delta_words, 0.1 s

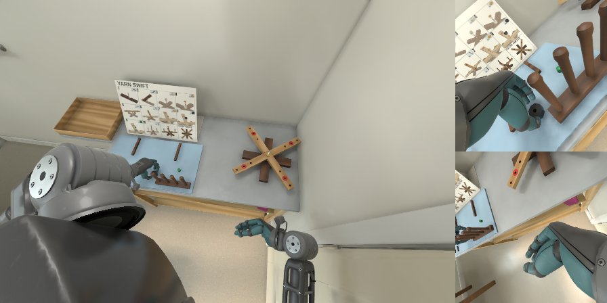R 41 707 50, -94 33 -11, 22 80 55, 10, tips 15 34 125, 21 59 125, 4 59 125, -12 60 122. L -377 836 324, 0 100 0, -40 0 -92, 36, tips 15 -23 124, 23 -75 125, 6 -75 125, -10 -40 65. Base. Head 61 62. Camera 879, 0 88 47, 100 0 0

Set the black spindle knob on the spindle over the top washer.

R right 0t500500499i500500500m500500500r500500500 L right 1 down 15 near 1 tipaway 0 open 4t500504500i500500500m500499500r500500502 B500500500 E500500
